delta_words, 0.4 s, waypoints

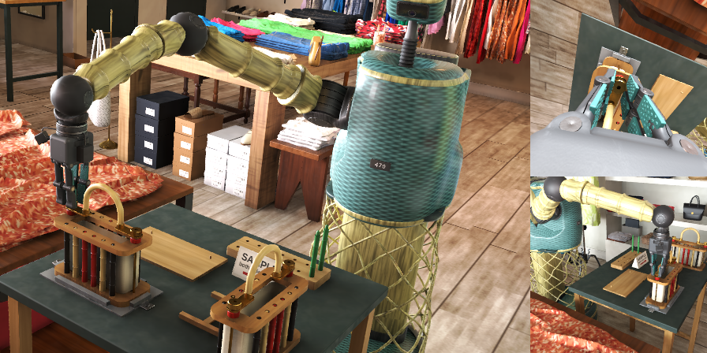R -368 614 1358, 0 100 -1, 50 0 87, 21. Base. Camera 801, 4 36 93, 99 -10 0

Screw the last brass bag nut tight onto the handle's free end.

R down 2 cw 48 close 20 B500500500
